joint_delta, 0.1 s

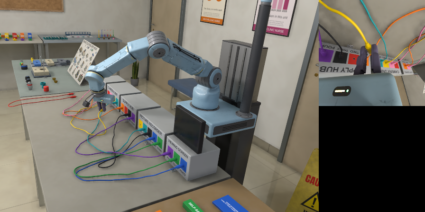R joints -12 59 -40 83 7 67 88, 614 -146 81, -19 -17 -97, 68 -73 0, 11. Torso joints 559. Base. Camera 1020 1116 630, -48 -80 -37, -87 49 7

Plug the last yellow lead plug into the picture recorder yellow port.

R462495481531524517572489 B500500500
